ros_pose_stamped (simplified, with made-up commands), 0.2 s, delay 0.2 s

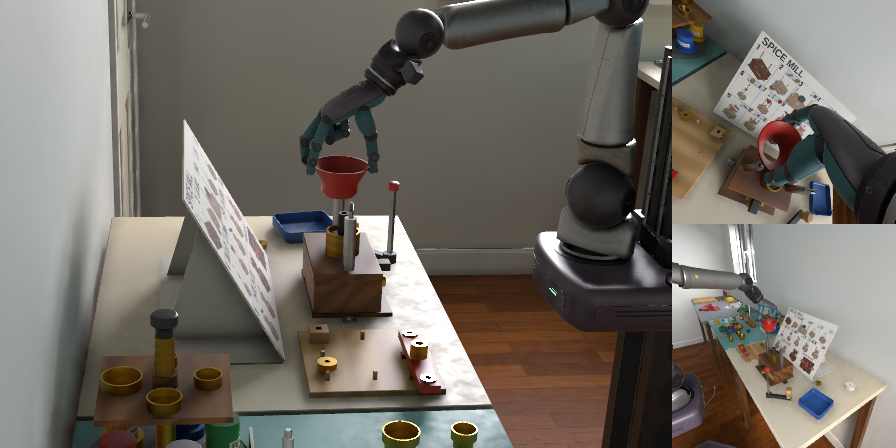R 534 105 262, 0 0 -100, 100 0 0, 83, tips 15 -1 125, 24 98 126, 6 95 126, -10 43 56, -22 42 51. Base. Camera 776 1777 801, -13 -93 -35, -99 12 4
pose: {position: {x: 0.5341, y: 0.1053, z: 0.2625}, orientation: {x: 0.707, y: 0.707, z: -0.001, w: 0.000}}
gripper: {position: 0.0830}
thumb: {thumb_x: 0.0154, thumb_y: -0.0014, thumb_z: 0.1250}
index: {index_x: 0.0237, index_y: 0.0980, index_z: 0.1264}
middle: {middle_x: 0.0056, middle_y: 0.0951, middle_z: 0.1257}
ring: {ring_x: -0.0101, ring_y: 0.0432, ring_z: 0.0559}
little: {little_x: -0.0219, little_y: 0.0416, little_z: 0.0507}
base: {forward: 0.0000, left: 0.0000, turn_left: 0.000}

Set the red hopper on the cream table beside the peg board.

pose: {position: {x: 0.5598, y: 0.2109, z: 0.2333}, orientation: {x: 0.707, y: 0.707, z: 0.000, w: 0.000}}
gripper: {position: 0.0675}
thumb: {thumb_x: 0.0165, thumb_y: 0.0210, thumb_z: 0.1260}
index: {index_x: 0.0218, index_y: 0.0857, index_z: 0.1284}
middle: {middle_x: 0.0060, middle_y: 0.0854, middle_z: 0.1256}
ring: {ring_x: -0.0098, ring_y: 0.0435, ring_z: 0.0555}
little: {little_x: -0.0215, little_y: 0.0414, little_z: 0.0510}
base: {forward: -0.0001, left: 0.0001, turn_left: 0.000}
